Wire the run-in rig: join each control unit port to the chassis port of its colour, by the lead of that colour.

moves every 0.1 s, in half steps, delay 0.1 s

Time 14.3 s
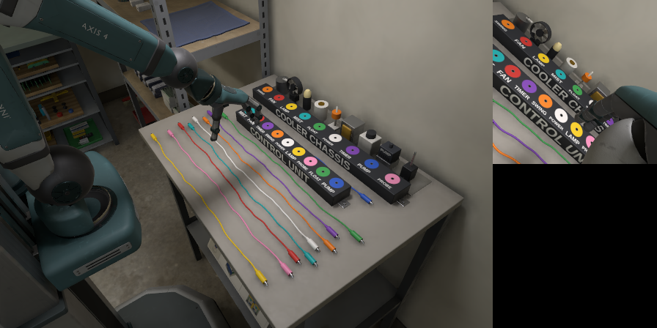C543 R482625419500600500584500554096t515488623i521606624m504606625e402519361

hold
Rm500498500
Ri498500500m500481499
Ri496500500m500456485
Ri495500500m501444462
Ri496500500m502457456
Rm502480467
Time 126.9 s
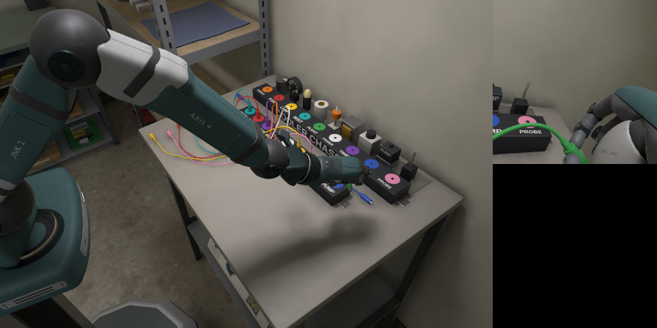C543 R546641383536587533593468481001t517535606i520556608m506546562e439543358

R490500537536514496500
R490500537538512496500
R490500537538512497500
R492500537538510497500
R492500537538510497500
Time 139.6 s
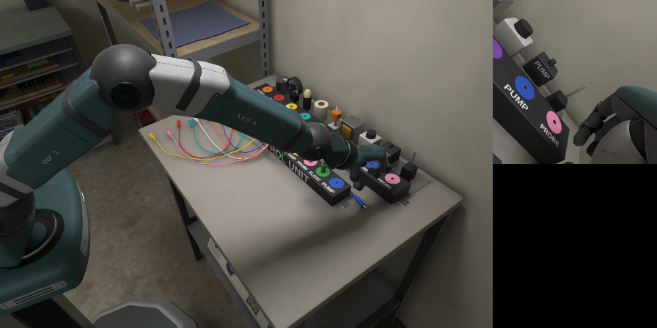C543 R563649389532594487586477546012t517527607i518564607m506543574e451558363

R491510496485488507500t500501500
R489514496485488507500i499505502m500500501
R489516496487490507500
R489520498489490507500
R491524498491492506500
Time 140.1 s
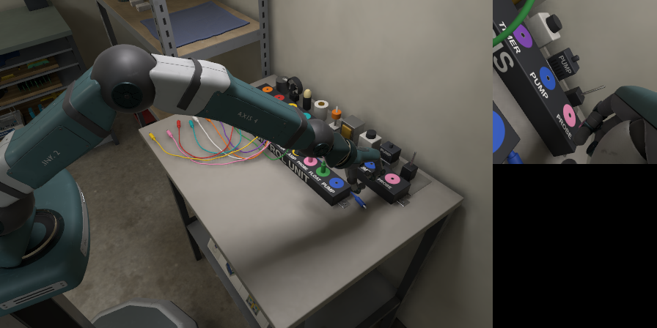C543 R560652388528593478582489557010t517529606i518565608m506543574e451558364

R491524498491492506500
R493522497493494504500
R496514499497496503500
hold
R500500500500500500500
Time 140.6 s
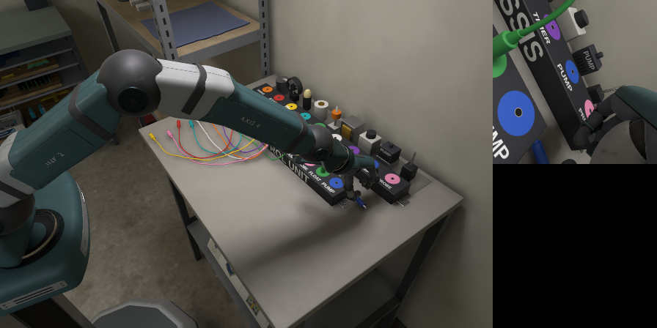C543 R558658387526593473578496562010t517529606i517565608m506543574e452560364

hold
R500502500
R500514502497496497500
R501530504493492495500
R499542506492490494500
R501546504494492493500
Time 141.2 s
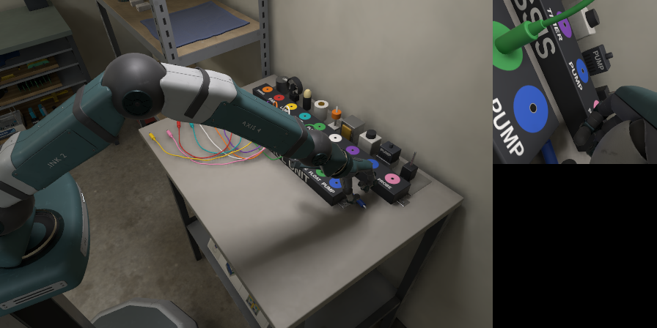C543 R558662388529591471576497565010t517529606i517565608m506543574e453562365

R498540502495494497500
R500528500
R500514502500500500500
hold
Rt501499501
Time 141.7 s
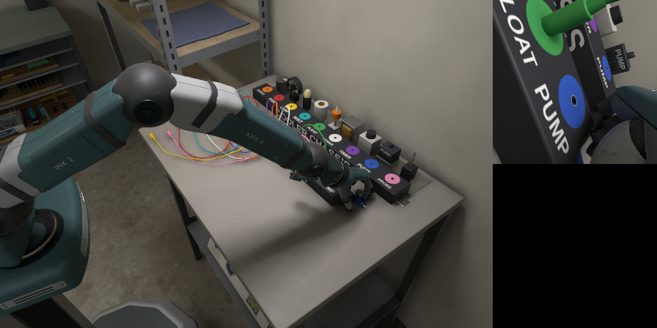C543 R558669388532590470574496568010t517529606i518565607m506543574e455567366

Rt501504501i501496501
hold
Ri501495500
Rt500503500i500495500
Ri500495500
Ri500495500
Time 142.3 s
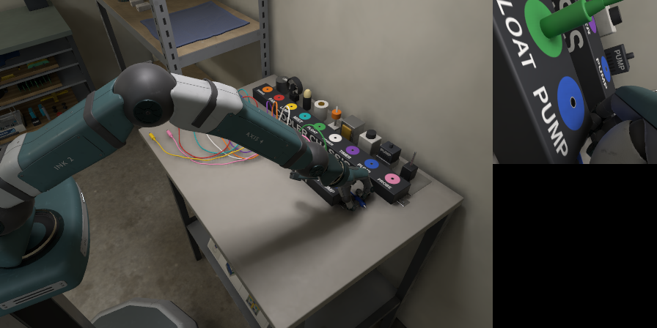C543 R558668388532590470574496568004t517533606i518560608m506543574e455567366

Rt501501498i501497498
Rt502509494i502490494m500500498
Rt503517489i504484489m500500497
Rt503519489i504484489m500500497
Rt503520489i504482489m500500497
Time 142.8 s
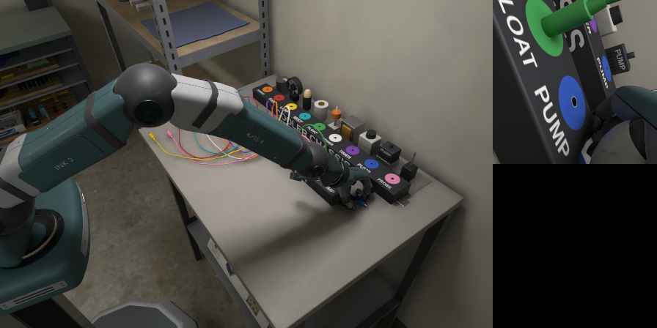C543 R558669388532590470574496568000t518535605i519557606m506543572e455567366

Rm500500497
Rm500500497
Rm500500497
hold
R500500498m500500497
R498486500502502500500
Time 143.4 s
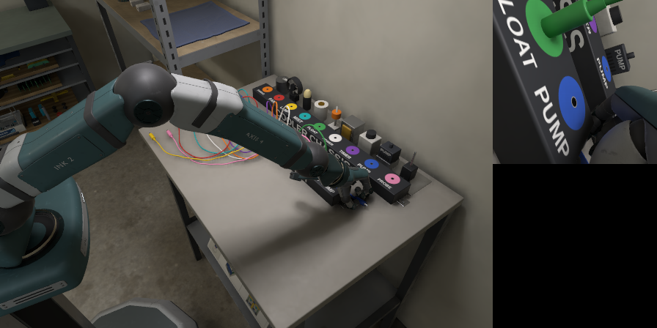C543 R558669388532590470574496568000t518536605i519557607m507544567e455567366

R497468505506504499500
R497454505514512499500t502517490i504483489m500501498
R497450503522520499500t501513493i503486492m500501498
R498450500526524498500t501509496i502490495m500501497
R496452499528526498500t501507497i502492496m500501498
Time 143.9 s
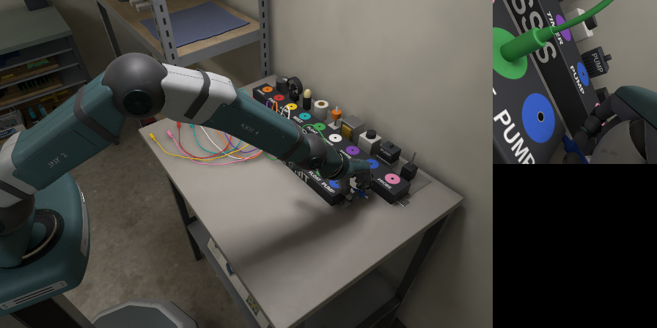C543 R558662389531592474578492562000t518536605i519557607m507544564e452561365

R496456501530526497500t501508496
R496460501530526497500
R496464501530524497500
R494468501531524499500
R494474501533524499500
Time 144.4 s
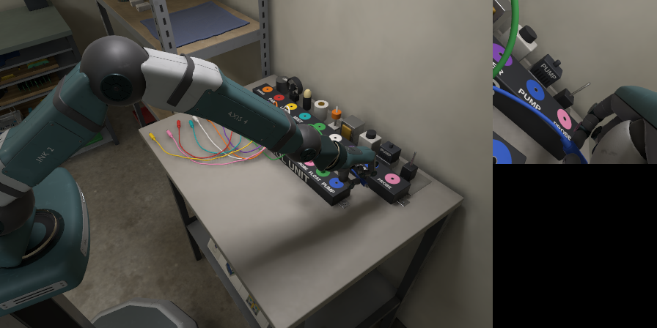C543 R557650390529596495590475536001t517535606i520557608m507545562e448554363

R495476503532522497500
R493480504532522497500
R493482504533522499500
R493484504533522499500
R493488504533520499500
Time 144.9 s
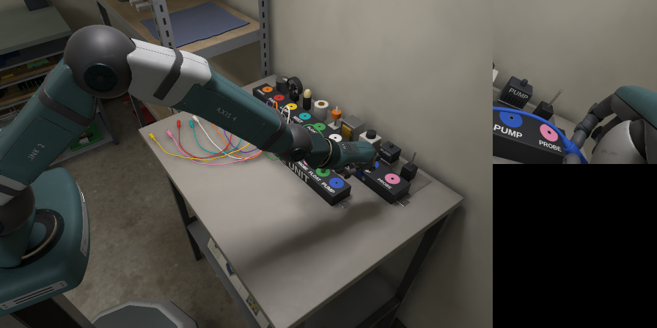C543 R555643392532593516594467508001t517535606i520557608m507545562e445550362

R493488506534520498500
R493490506534520498500
R491494506534518498500
R491496506534518496500
R489498507536516498500
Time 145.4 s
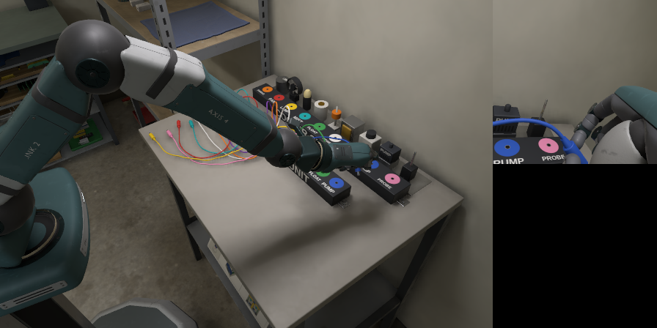C543 R554641394537586536593467484001t517535606i520557608m507545562e443548362

R489500507536516498500
R491500506536516498500
R491502506537514500500
R490504508537514500500
R490506508537512500500
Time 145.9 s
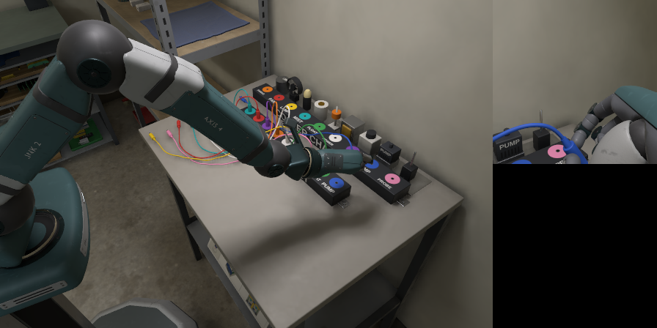C543 R551640396546568557588476458001t517535606i520557608m507545562e443548362

R490508508536512498500
R490510510536512498500
R490516510537510500500
R490522510537510500500
R492528508533508501500
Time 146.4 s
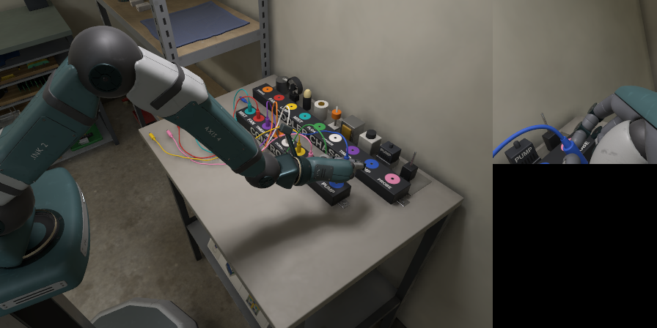C543 R549641399553546571582492444001t517535606i520557608m507545562e446551364

R493532506525506501500
R497522503
R498508502504500499500
hold
hold
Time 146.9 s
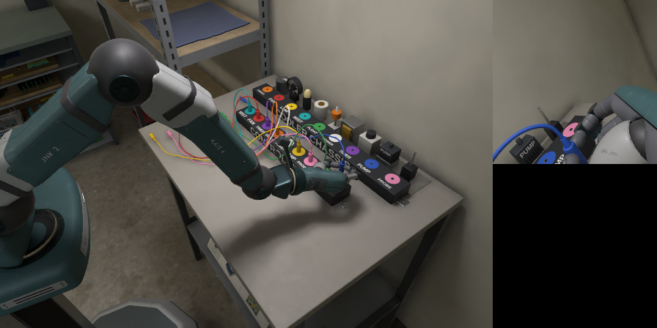C543 R548646401556533576580503440001t517535606i520557608m507545562e449557366

R500498500500500500500
Rt503508496i501491495m500500501
hold
hold
R500516498497500503500
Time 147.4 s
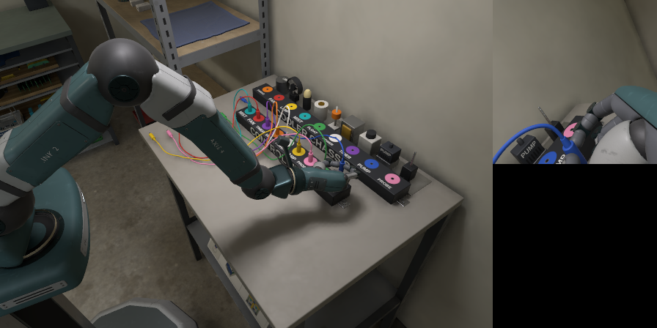C543 R547646401556533576580503440001t518535606i521557608m507545562e449557366

R497530497493498506500
R497534497493498506500
R498528498
R500522500
R500514500
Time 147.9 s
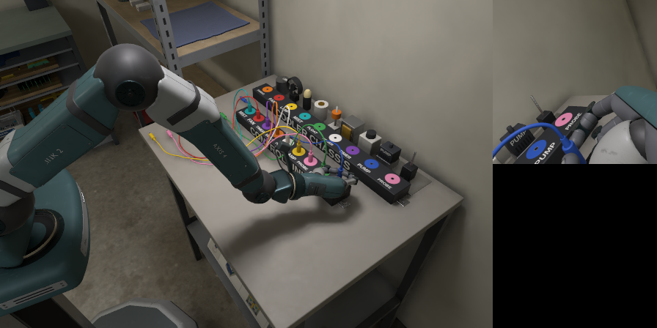C543 R547652401555537575580503440001t518535606i521556608m507545563e451559366

R496506499
R491504498
R491504498t502509496i499490494
R491504498t502511494i500488492
R495506497t502514492i501487491
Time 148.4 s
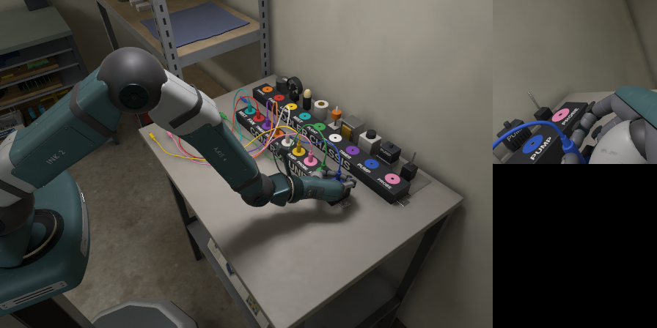C543 R546654400555537575580503440001t519535606i520557607m507545563e451560366

Rt503515492i504485490
R496508501t503517490i504483488
R496508501t503519489i504481486
R494508501
hold
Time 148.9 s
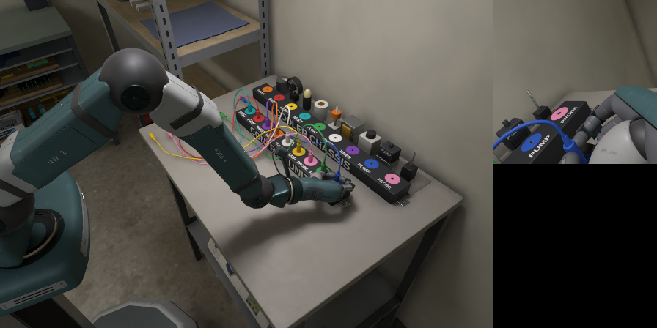C543 R546655400555537575580503440000t519536605i518557608m507545563e452561366

hold
hold
R494510501
R494514501
R494516501
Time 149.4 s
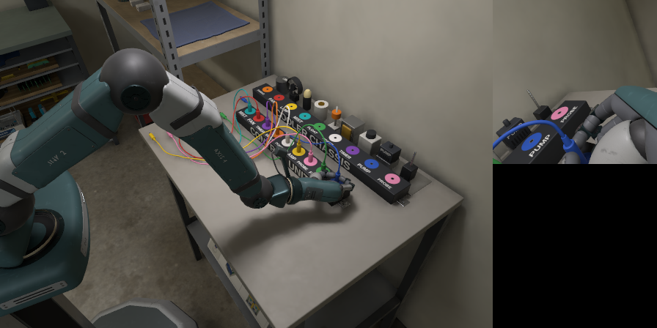C543 R545655400555537575580502440000t519536605i519557608m507545563e452561367

R494518499
R494518499
R494520499
R494524499t502517490i504480485
R494526499t501518489i504481486
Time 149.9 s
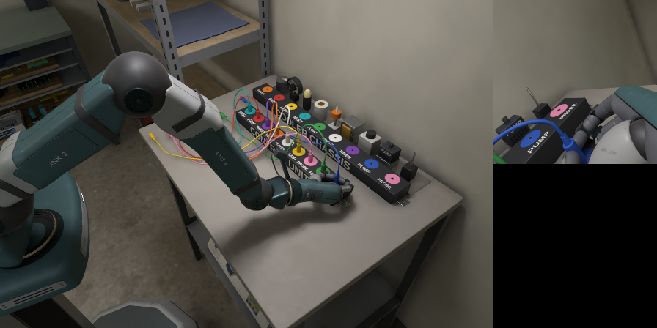C543 R545657401555536575580502441000t519537605i519557608m507545563e453562367

R492526502499500504500
hold
hold
R496514501t501513492i503485490
R498504500t500505498i501494497
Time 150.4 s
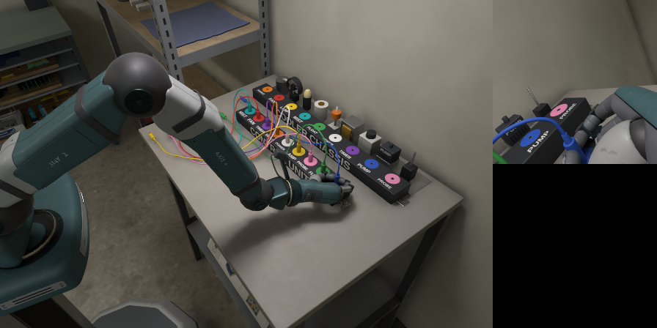C543 R545657401555537575581501441000t519537605i519558608m506545563e453563367

R500502500t500499500i500501500
Rt500496502i500503500
Rt501495502i500505500
Rt500492501i499507500m500498504
Rt499495501m500499505
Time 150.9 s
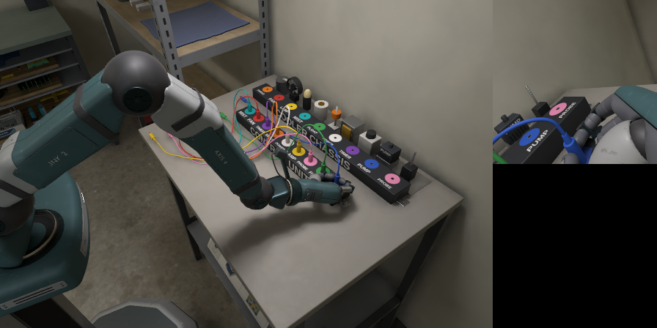C543 R545657401554538575580503441005t519534606i519561608m506545563e452562367

R498500498t499497500i499503500m500499510
R489488486500502500500t499500500m500500508
R480472474500504500500t499500500i500499500m500500507
R469442472498502500500m500500506
R463420480493500504500m500500502
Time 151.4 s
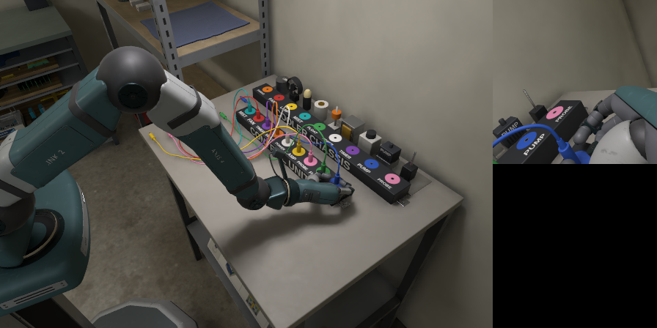C543 R543654398555538574580503440011t518529606i518566608m506543573e451559365

R453410502485494505500
R444412525477486509500m500500498
R434426544476480510500
R426444552475478508500
R419466557479476507500
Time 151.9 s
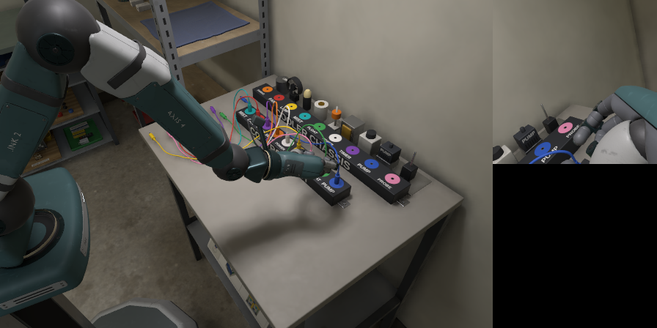C543 R530634399547551572584499446011t518529606i518565608m507543574e432538362

R413482561481476506500
R410492563485476505500
R408496564484474504500
R410498563484474504500
R410500563486474503500
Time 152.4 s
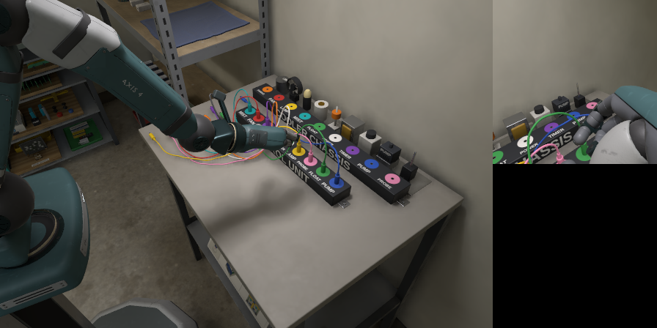C543 R507629413529565570594495465011t518529606i518565608m507543574e416528363

R408500564486472503500
R408500564484470504500
R408498566486470503500
R408498566486470501500
R408498566486468501500
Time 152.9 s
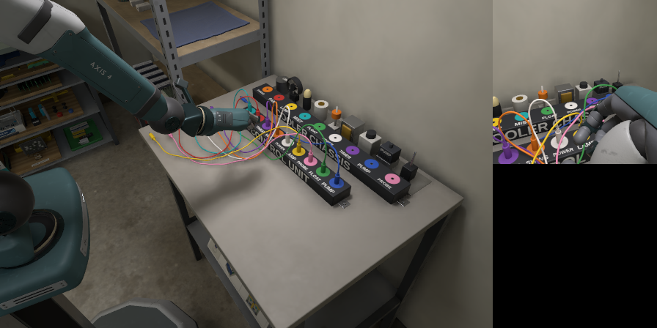C543 R483629428511574566599494490011t518529606i518565608m507543574e405524364

R408498566486466501500
R406498566485466499500
R406498566487466499500
R406500564487466499500
R406502566487464499500
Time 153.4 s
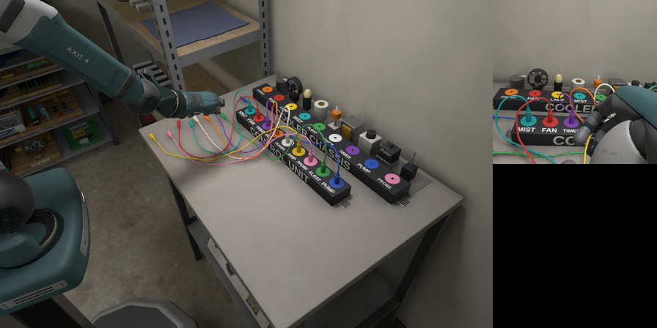C543 R459629443494583556598494520011t518529606i518565608m507543574e396522364

R406512564487464499500
R411530561487466499500
R424554554491472498500
R438578545494478499500
R452592533496484499500
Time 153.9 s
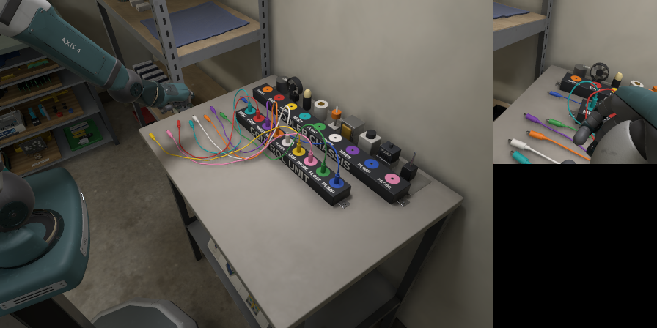C543 R439633456482588544589496546011t518529606i518565608m507543574e395523371

R463596525498488498500
R473582518498492500500
R480562513498494500500
R489534507
R496514501
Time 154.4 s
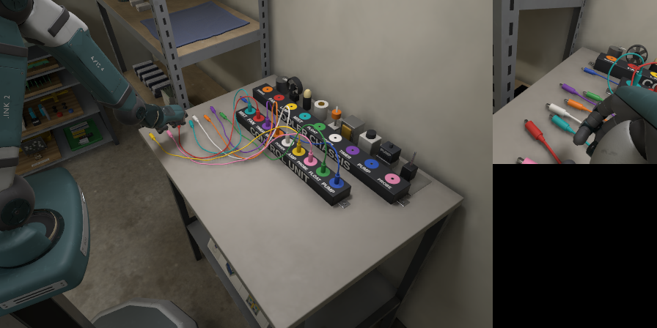C543 R428657463478590538582497557011t518529606i518565608m507543574e401533390

hold
hold
R490512512500498500500
R483526524500494500500
R482540529500494500500
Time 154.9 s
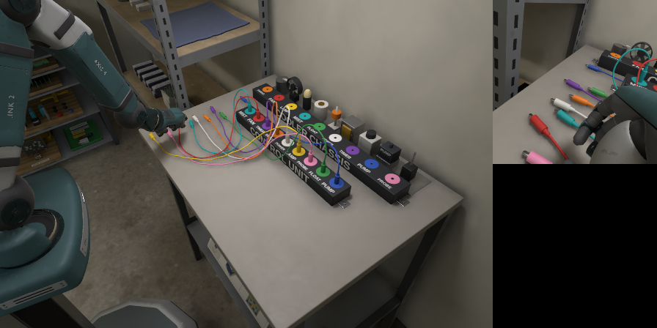C543 R427659464477590537582497558011t518529606i518565608m507543574e402535392

R483544524500494500500
R489538515
R495528505
R500514500
hold
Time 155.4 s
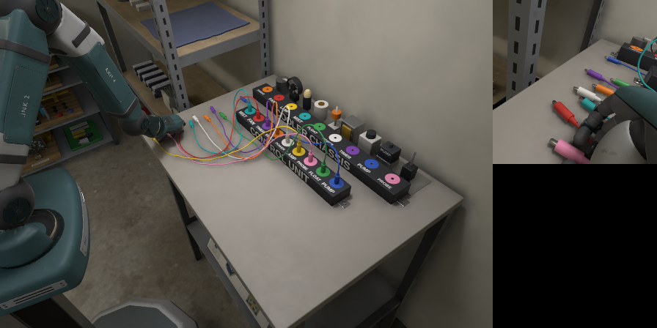C543 R424669469476590536579497561011t518529606i518565608m507543574e404542401

Rt499505500i500495500
hold
Ri500495500
Rt500502501i501495500
Ri501495500
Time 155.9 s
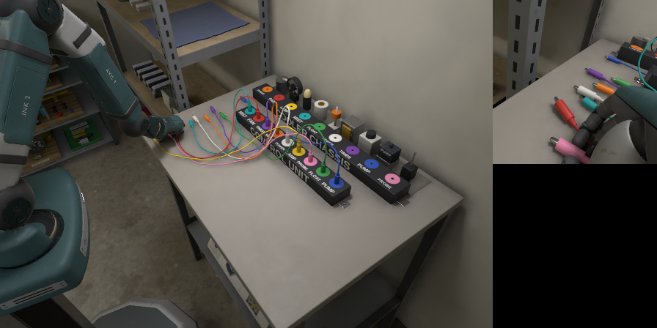C543 R424669469476590536579497561004t518533606i518561608m507543574e404542401

Rt500501501i501495500
Rt500502499i501496498
Rt501511494i502488492m500500498
Rt502519489i504481487m500500497
Rt502520488i504480486m500500497
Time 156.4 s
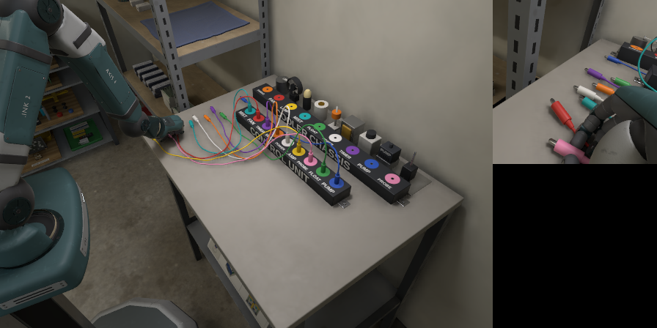C543 R424669469476590536579497561000t518535606i519557608m507543574e404542401

Rm500500497
Rt502520488m500500497
Rm500500497
Ri504480486m500500497
hold
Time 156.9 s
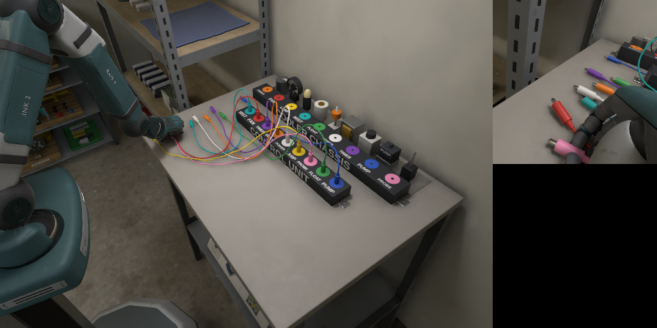C543 R424669469476590537579497561000t518536605i519556608m507543569e404542401

Rm500500497
R500500500500500500500
R502486498500498498500t502520487m500500497
R503466495499496494500
R505448495499488486500t502517490i504482488m500501498
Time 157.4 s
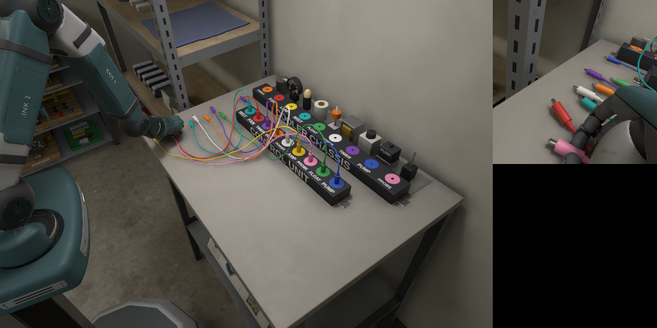C543 R424668469476590536579496561000t518536606i519556608m507543565e404541401

R503438497497480478500t501513493i503485491m500501498
R503436497496476474500t501509495i502489494
R504434499496474472500m500501499
R504434499495474470500
R502434500493474471500
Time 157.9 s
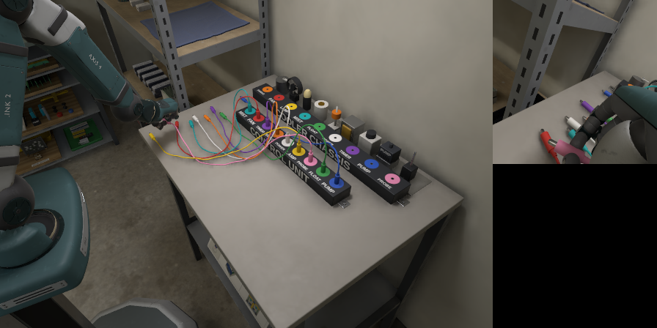C543 R426653468488594531566484574000t518535606i518556608m507545562e399532389

R502436500493474471500
R504436499495476470500
R507436496495476470500
R513436493495478468500
R528440488493480467500
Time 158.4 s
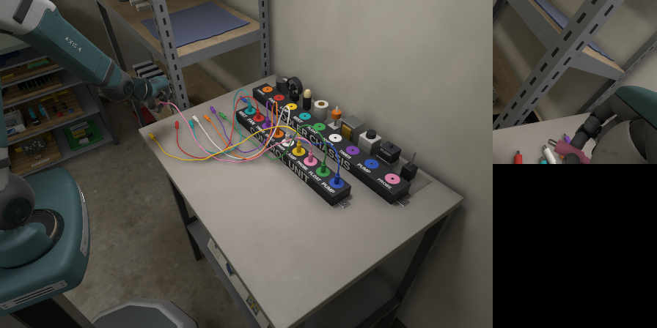C543 R427638467506596526544474586000t518535606i519556608m507545562e393525376

R547448479493486467500
R569462470493494469500
R588476462494502473500t501511495i502488493m500500501
R599490457493506477500
R604496454491510479500t502513493i502486491
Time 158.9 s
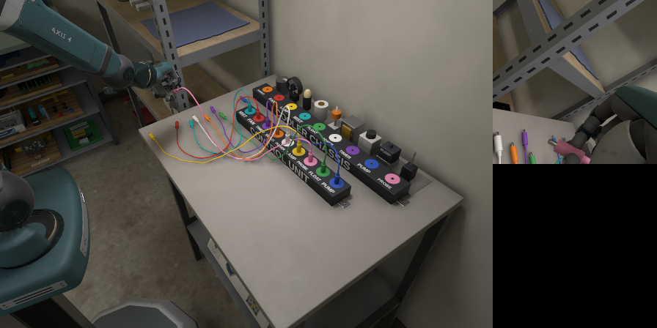C543 R442625461532592522525470592000t518535606i520556608m507545562e392522367

R606498453492510481500t503516491i499485490
R606498453492510481500t504518489i499484489
R606500453492510481500t504520488i503482488
R606500451490510482500t504522486i504481486
R604500452490510482500
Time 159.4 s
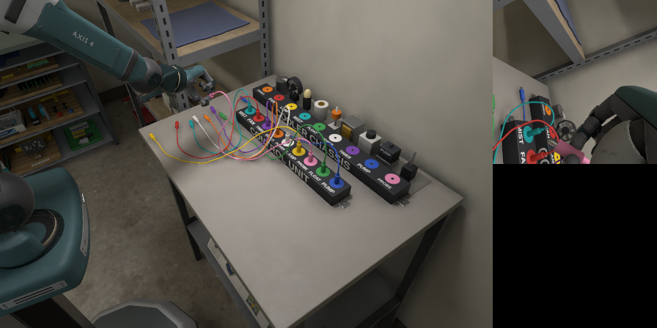C543 R469624450549586512527472592000t517535606i519555608m507545563e398523368

R604500452490508482500
R606500453488508482500
R606500453488508482500
R604500452488508482500
R604500452486506483500
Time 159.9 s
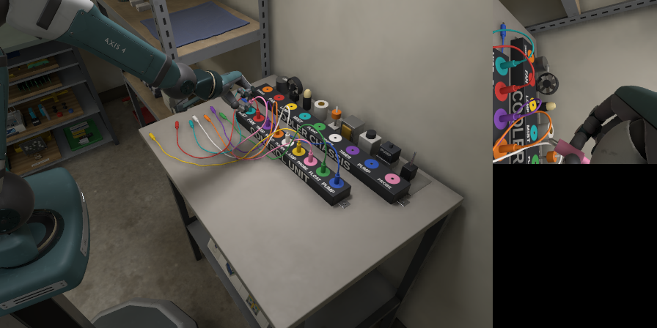C543 R496623438562578499530477593000t517535606i519555608m507545563e408526370

R604498454484506485500
R604500454484506485500
R604500454486506485500
R602500454486504485500
R602498454484504485500
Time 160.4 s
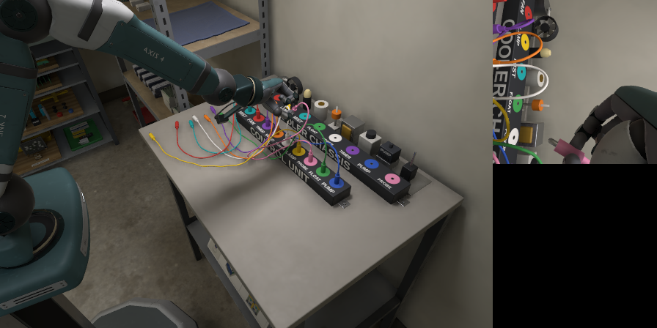C543 R524623426572568486532485593000t517535606i519555608m507545563e420532371

R602500454482504486500
R602500454482504486500
R602500454482502486500
R602500454483502487500
R601502457483502487500
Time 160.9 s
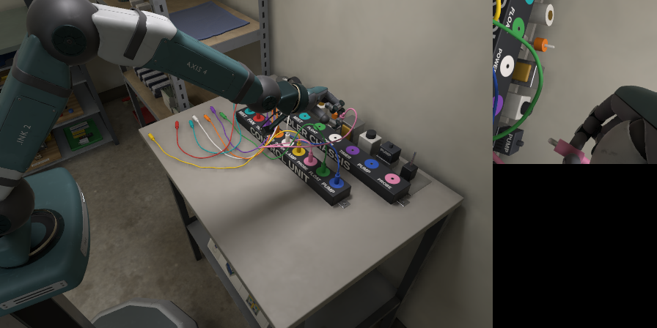C543 R551622414579556474534495594000t517535606i519555608m507545563e434542371

R596512460483502489500
R588526462485502489500
R575540469488502490500
R564548473490502494500
R551548480493502495500
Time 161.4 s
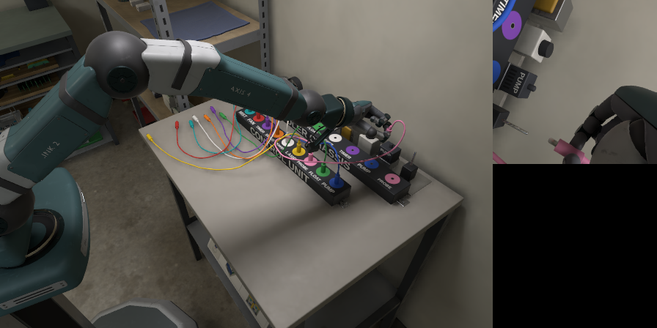C543 R575627403583544466536505593000t517535606i519555608m507545563e448557370

R538544485
R519526494497500497500t504520487i504482487
R506508499t504516491i503485491m500500499
R498500500t503512494i502489494m500501498
Rt503510495i502491495
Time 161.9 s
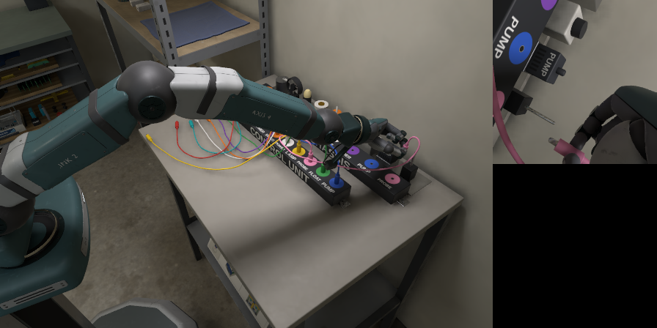C543 R583635400584540463537508593000t518535606i519555608m507545563e455568370

Rm499500500
Rm500499501
hold
R500502500
R500520500
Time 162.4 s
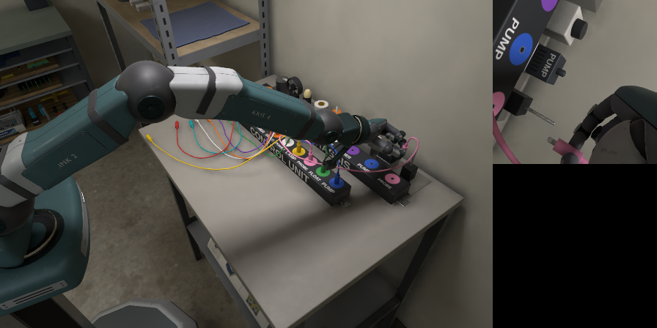C543 R583635400584540463537508593000t519535606i520556609m506545562e455568370

R500542498
R500560498
R500564498
R500556498
R500542498
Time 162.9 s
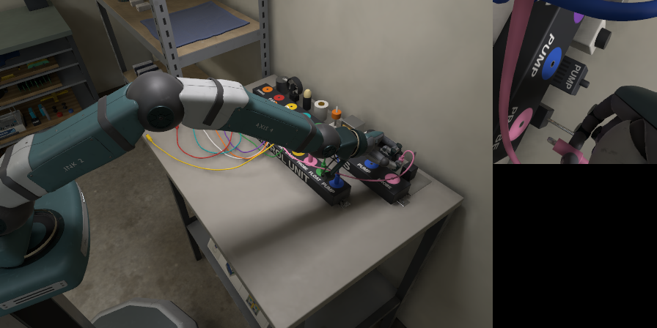C543 R583646400584540463537508593000t519535606i520556609m507545562e457574370

R500526500
R498514500
R496506499
R491506498t501512494i501489493
R491504498t502514492i502487492
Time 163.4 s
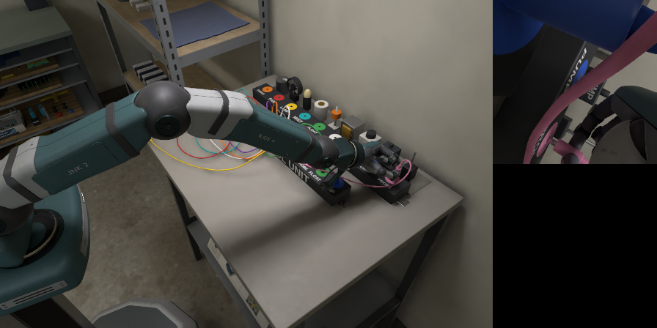C543 R582652399584540463537508593000t519535606i520556609m507545562e458577371

R491504498t502516491i502485490
R494506499t502518489i503483488
R498508502t502520488i504482487
R498510498t503521486i505480485
R497510495
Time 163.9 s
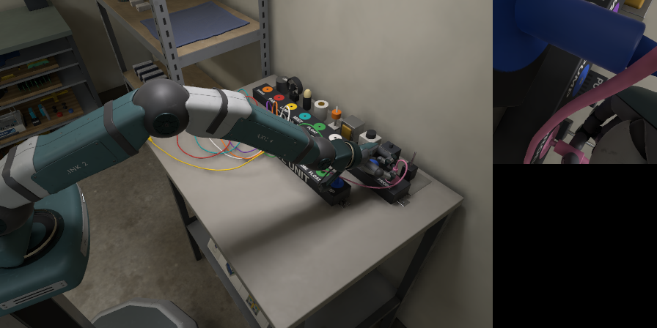C543 R581653399584540463537508593000t518535606i519556609m507545562e458577371

R497510495
R497510497500500502500t503521486
hold
hold
R497514497
R497518495
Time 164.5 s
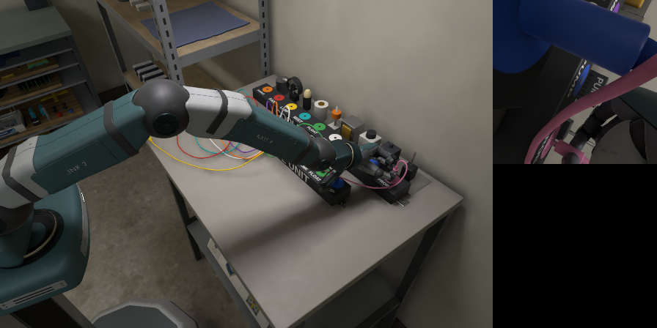C543 R581653399584540463537507593000t519536606i518556609m507545562e458577371

R497522495
R495524497
R495526497
R495528497
R497526497498500502500
